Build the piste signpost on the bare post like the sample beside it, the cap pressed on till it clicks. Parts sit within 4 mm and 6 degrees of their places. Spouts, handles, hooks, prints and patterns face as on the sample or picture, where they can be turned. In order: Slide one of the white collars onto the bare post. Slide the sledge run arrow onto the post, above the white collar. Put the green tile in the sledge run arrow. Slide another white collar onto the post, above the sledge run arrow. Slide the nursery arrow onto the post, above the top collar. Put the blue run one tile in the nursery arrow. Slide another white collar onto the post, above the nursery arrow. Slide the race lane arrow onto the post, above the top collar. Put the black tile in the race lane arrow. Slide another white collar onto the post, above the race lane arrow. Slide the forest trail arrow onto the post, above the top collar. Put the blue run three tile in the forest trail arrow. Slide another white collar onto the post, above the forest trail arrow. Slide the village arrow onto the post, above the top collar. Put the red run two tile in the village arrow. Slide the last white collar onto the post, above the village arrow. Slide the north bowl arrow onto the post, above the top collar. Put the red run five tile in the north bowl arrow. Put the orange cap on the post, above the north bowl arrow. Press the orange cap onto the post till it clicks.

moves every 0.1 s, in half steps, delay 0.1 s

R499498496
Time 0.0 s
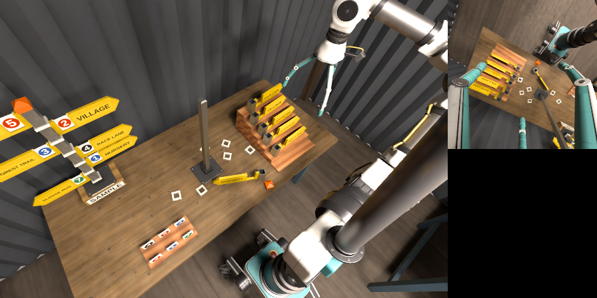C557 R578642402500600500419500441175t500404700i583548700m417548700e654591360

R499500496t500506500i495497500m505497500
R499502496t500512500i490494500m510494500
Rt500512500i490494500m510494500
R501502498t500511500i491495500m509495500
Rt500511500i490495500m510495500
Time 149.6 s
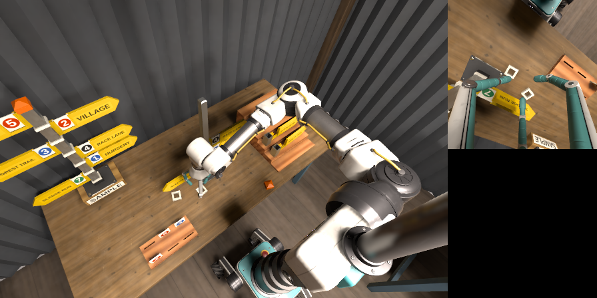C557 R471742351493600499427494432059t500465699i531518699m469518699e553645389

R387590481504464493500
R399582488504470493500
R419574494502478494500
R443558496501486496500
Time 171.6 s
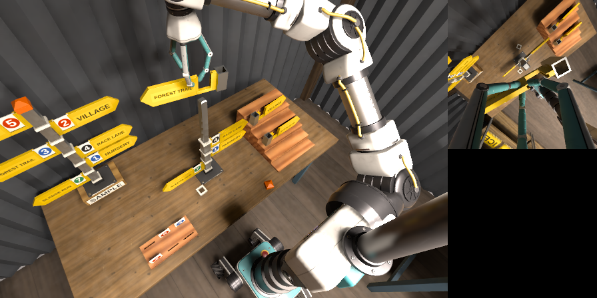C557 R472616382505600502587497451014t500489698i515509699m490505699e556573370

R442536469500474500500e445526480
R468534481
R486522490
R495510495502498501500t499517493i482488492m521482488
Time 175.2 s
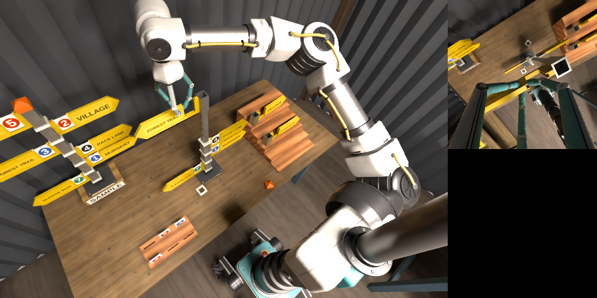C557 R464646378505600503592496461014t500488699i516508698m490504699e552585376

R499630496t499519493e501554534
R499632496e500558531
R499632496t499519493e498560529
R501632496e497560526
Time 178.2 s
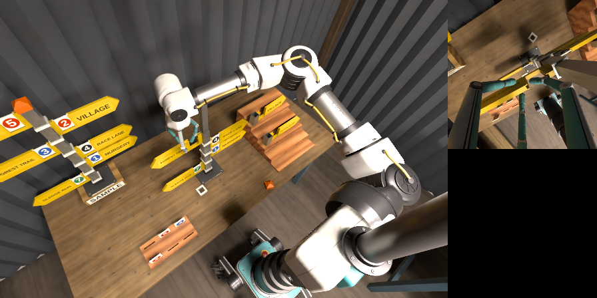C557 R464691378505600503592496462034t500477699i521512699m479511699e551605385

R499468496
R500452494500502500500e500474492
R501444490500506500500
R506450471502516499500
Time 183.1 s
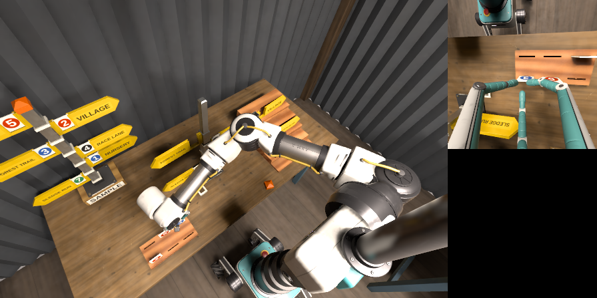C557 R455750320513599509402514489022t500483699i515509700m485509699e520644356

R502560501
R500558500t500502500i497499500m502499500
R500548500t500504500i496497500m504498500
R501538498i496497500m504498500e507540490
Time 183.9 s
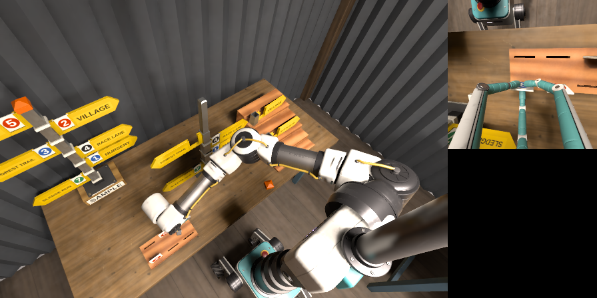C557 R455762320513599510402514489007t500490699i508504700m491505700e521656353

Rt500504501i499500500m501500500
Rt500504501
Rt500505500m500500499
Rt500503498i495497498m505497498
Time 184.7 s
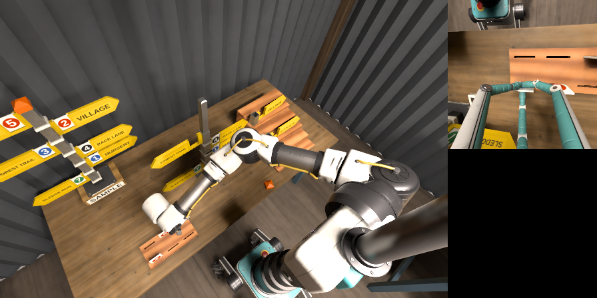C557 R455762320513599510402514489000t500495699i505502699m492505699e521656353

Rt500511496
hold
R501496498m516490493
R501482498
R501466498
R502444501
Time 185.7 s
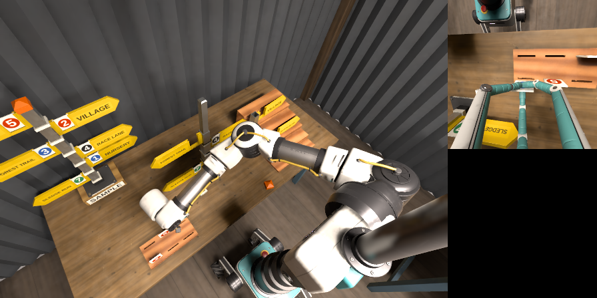C557 R455750321513599510402514489000t500495699i505502699m492505699e523648359

R524376563504500495500
R528376570
R529378575504500495500
R531378575504500495500
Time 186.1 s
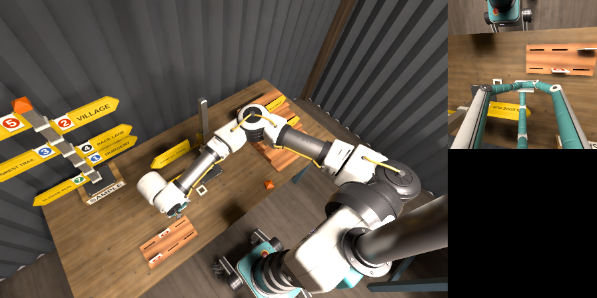C557 R459731331514598511402516489000t500495699i505502699m492505699e527636368

R531378575504500495500e539426546
R530378577504500495500e540426542
R528378578504500495500e538426536
R526380578504500495500e539430532
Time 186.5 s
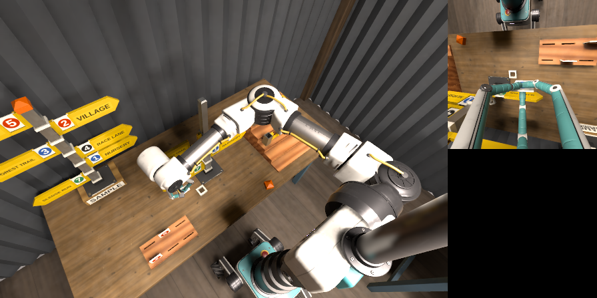C557 R464713344516598513402518489000t500495699i505502699m492505699e534625375

R526380578504500495500
R523380579504500495500
R522382583504500493500
R519384586e529426508
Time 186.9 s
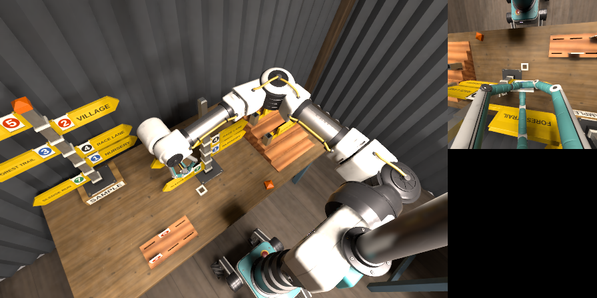C557 R468694356519597515403520489000t500495699i505502699m492505699e540614379

R517388588504500493500e527418499
R513394587e528416495
R512406584504500495500e520420487
R507430577e513444489
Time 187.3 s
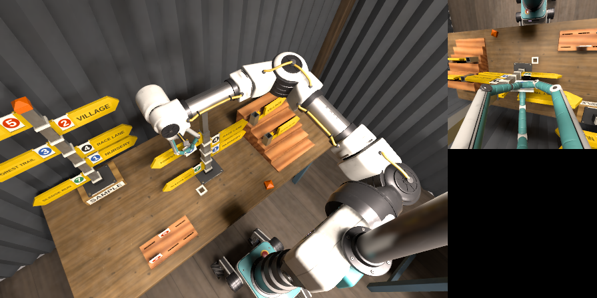C557 R470677371522596516403523490000t500495699i505502699m492505699e545602379

R504454566503500497500e507466491
R502482546
R499502527
R499508512502500499500
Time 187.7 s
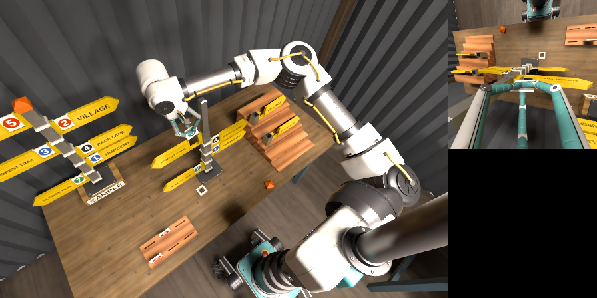C557 R471670381523596517404525490000t500495699i505502699m492505699e546597379

hold
hold
hold
hold
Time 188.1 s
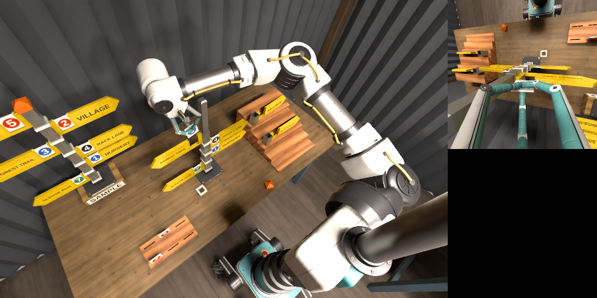C557 R471672382524596518404526490000t500495699i505502699m492505699e546598379

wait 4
R499498496
hold
hold
R499500496501500502500
R499504496503502505500
R500510494504504507500
R500512494504504507500
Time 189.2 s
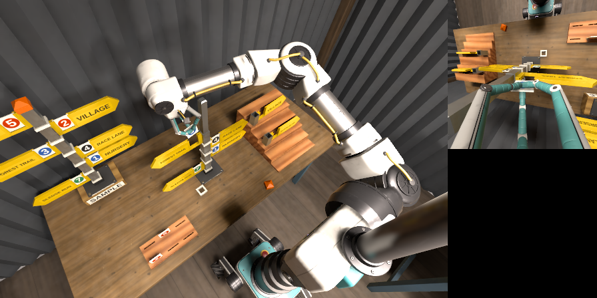C557 R471672382522596518403524491000t500495699i505502699m492505699e547598379

R500514494504504507500
R500514494
R499514496
R499512496
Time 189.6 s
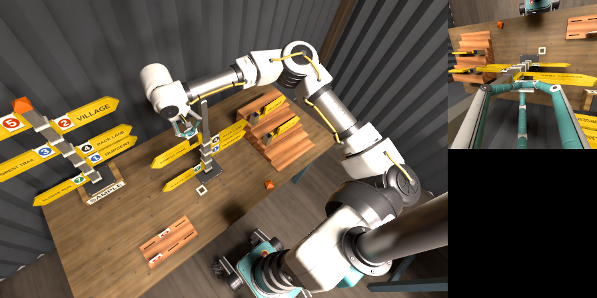C557 R471675382519596520402521493000t500495699i505502699m492505699e548599380

R495508495
R495504495498500501500
R499504498494500507500
R506506502490500512500
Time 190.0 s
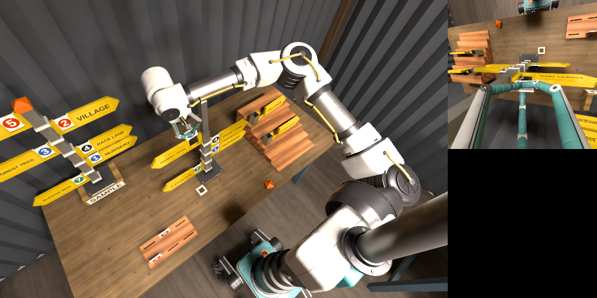C557 R470676381519596519402521493000t500495699i505502699m492505699e548600381

R511508505489500518500
R511508505489500516500
R508510502
R504512499
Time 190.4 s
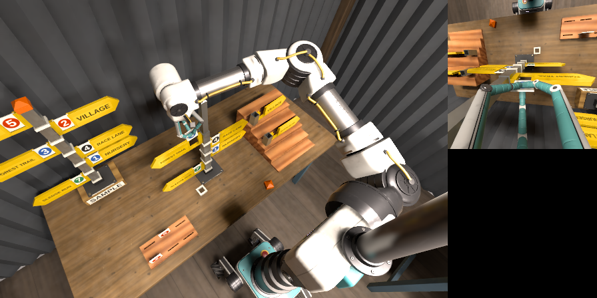C557 R471678382511598514401512492000t500495699i505502699m492505699e554601386

R501514498498500501500
R501514498e503504503
R501514498
R501514496
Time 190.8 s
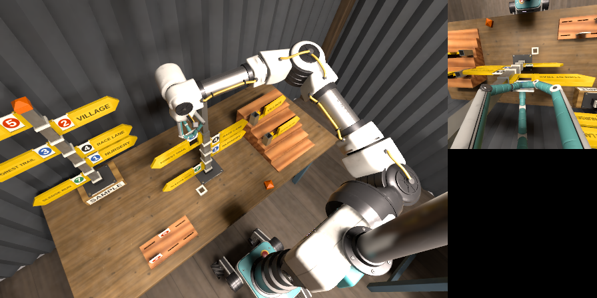C557 R471680382510599512401511492000t500495699i505502699m492505699e555602387

R501514496
R501514496
R501514498
R499512498
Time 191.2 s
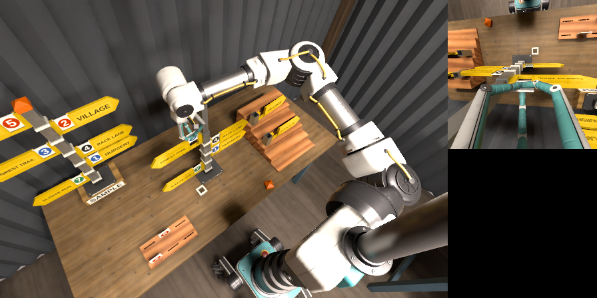C557 R472683382510599512401511492000t500495699i505502699m492505699e555603387

R499514496
R499514496
R499514496
R499514498
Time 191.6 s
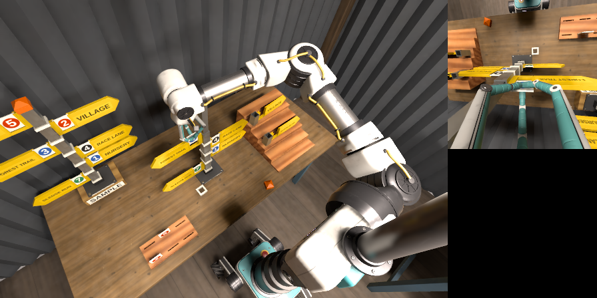C557 R472685382510599512401511492000t500495699i505502699m492505699e555604387

R499514498
R501514496
R501514496
R501514496
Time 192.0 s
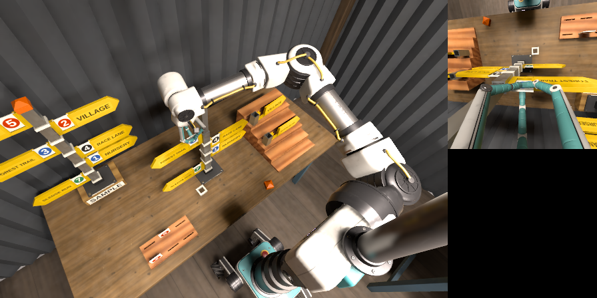C557 R472688382510599512401511492000t500495699i505502699m492505699e555606388

R499514498
R499514498
R499510498
hold
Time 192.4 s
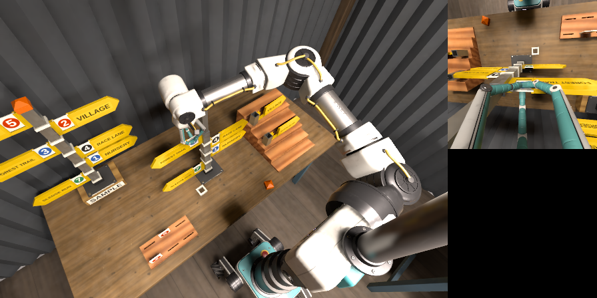C557 R472690382510599512401511492000t500495699i505502699m492505699e555607388

hold
Rt500510496i487493494m514492494
Rt500504499i495497498m506497498
Rt500499500i501500500m499500500
Rt500499500i501501500m499501500
Rt500498500i501501500m499501500
Rt500498500i502501500m499501500
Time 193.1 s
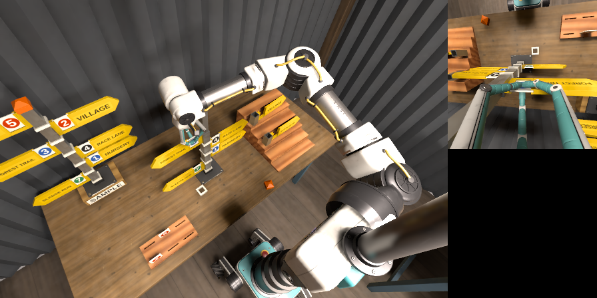C557 R472691382510599512401511492004t500493699i506503699m490506700e555607388

Rt500495500i504503500m497502500
Rt500493500i506505500m495503500
Rm497502500
Rm499500500
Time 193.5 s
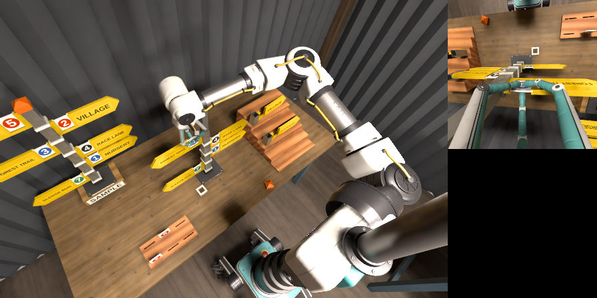C557 R472691382510599512401511492015t500487699i511506699m486508700e555607388

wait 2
R501496496
R501486496
R501472496t500497501i503501501m499501500
R499460496t500492501i507504501m494504500
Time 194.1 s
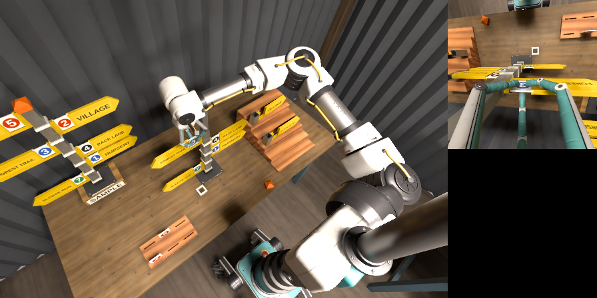C557 R472690382510599512401511492018t500485699i513508699m486508700e555607388

R500456494t500487500i512507500m489507500
R496454484t500484500i514508500m485508500e500476492
R492454477499498502500t500487500i512507500m488507500e495472488
R470458481497496503500i507504500e478482481
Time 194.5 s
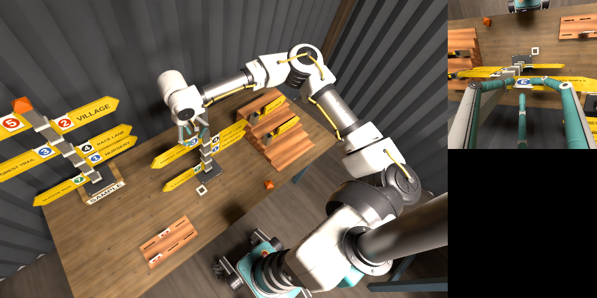C557 R472684381510599512401511492049t500469700i526515700m473515700e555603387

R443464494493492504500
R418478527491488504500
R404494560488482505500
R414512592488476505500
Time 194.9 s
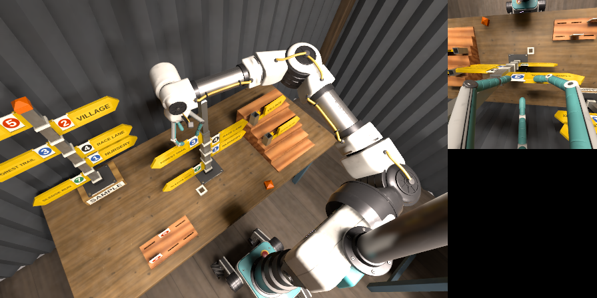C557 R463679382508599509401509487059t500464700i531518700m469518700e547604382

R436526615488472507500e447556475
R470540629490472507500e468554489
R500552633492470508500e485552502
R525566625492470508500
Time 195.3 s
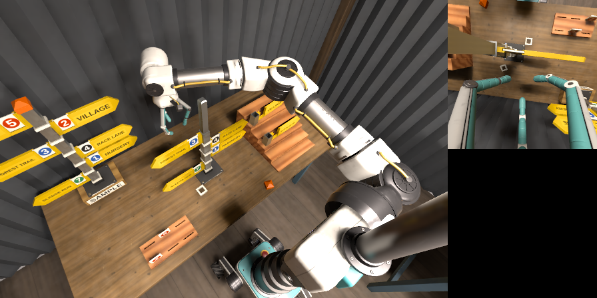C557 R453683399504600502404504473059t500464700i531518700m469518700e541613379

R541576620494468507500
R553586606494468507500
R558594595496468505500
R562604582496466505500
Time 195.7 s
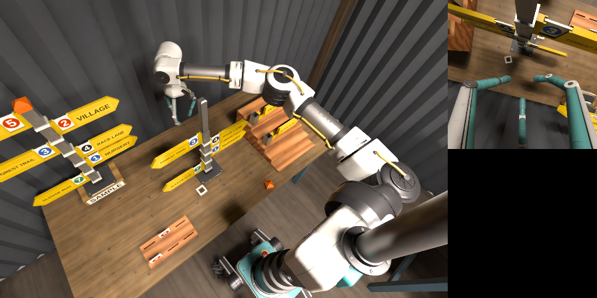C557 R458695417500600498410499457059t500464700i531518700m469518700e545622384

R563610572499466504500e536560527
R560618560499466504500
R559622550501466502500
R554630538501464502500
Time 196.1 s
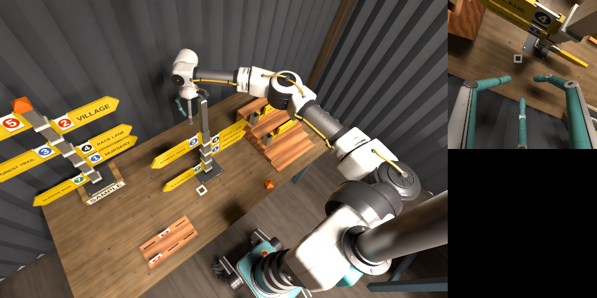C557 R468713429499600496419496441059t500464700i531518700m469518700e551631389

R548636528502462501500
R542638520504462501500e507576498
R537640510504462501500e503576490
R532640499506464500500e499574487
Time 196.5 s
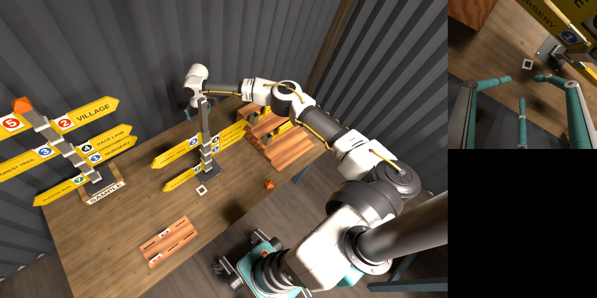C557 R475734434499600496433496426059t500464700i531518700m469518700e554643389

R526638489506464500500e495578480
R521626479504470499500e494570477
R518606474504476499500
R514576471504484499500
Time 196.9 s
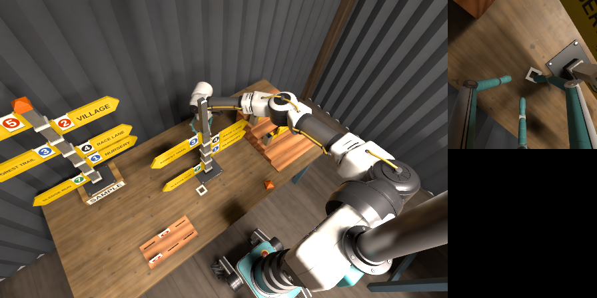C557 R479756433500600498448498415059t500464700i531518700m469518700e554654387

R514548473
R510524478
hold
hold
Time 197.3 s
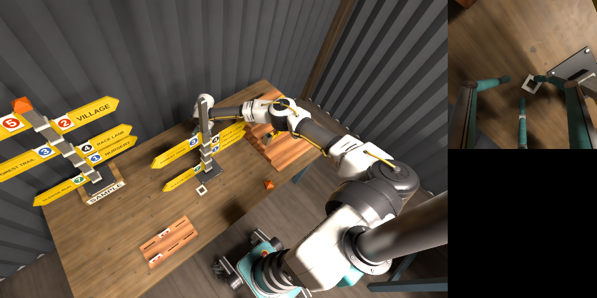C557 R481764430500600500452500412059t500464700i531518700m469518700e556656388

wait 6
R502496499
hold
hold
hold
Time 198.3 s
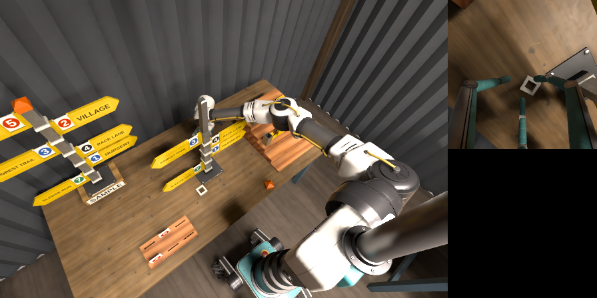C557 R482764430500600500452500412059t500464700i531518700m469518700e557657388

R501506496
R501518496
R501532496
R501540498t500504500i497499500m503498500
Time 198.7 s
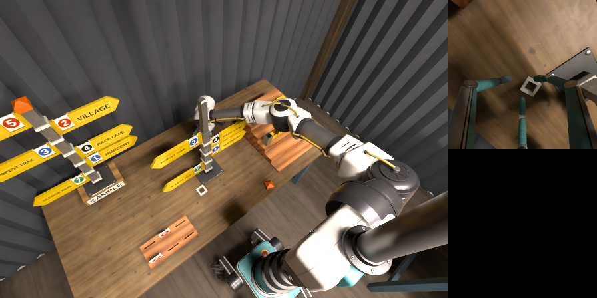C557 R482767430500600500452500412059t500464700i531518700m469518700e556658387

R501536496t500509500i493496500m508496500
R501530496t500503499i497498499m503498499
Rt500507498i491494498m509495498
Rt500508498i488494497m511494497
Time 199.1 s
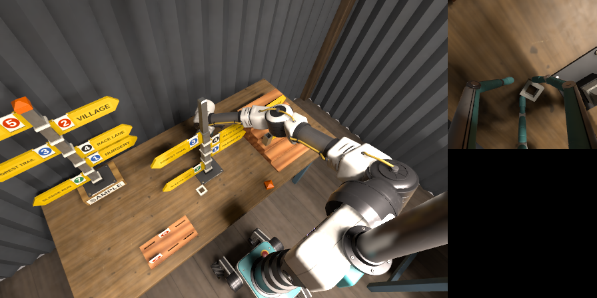C557 R482772430500600500452500412048t500470699i527515699m473515699e553662383

hold
Ri489496498
hold
hold
hold
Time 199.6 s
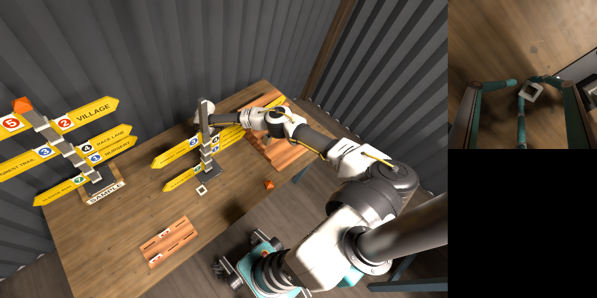C557 R481772430500600500452500412039t500479698i526511699m474512699e553662383

R501484496
R501466498
R499434502500502500500
R497406503500504500500e522444533
R496380507500506500500e523430536
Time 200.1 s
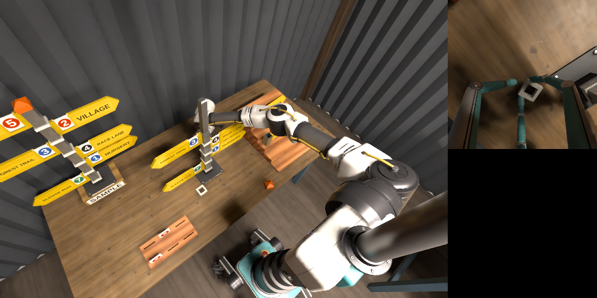C557 R481767430500600500452500412039t500479698i525511699m474511699e556658387

R493364509500508500500e520422533
R493354509498510499500e520422526
R495350505498512499500e516422523
R495350503498512499500e515424519
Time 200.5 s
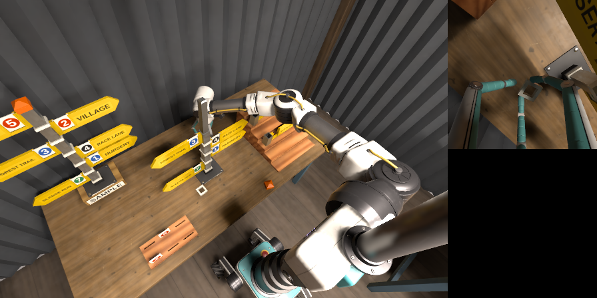C557 R480747432500600500448500415039t500479698i525511699m474511699e560645392

R496350501498512499500e515424515
R495350496498512499500e507426510
R495350495498512499500e509428507
R496350491498514499500e505426504
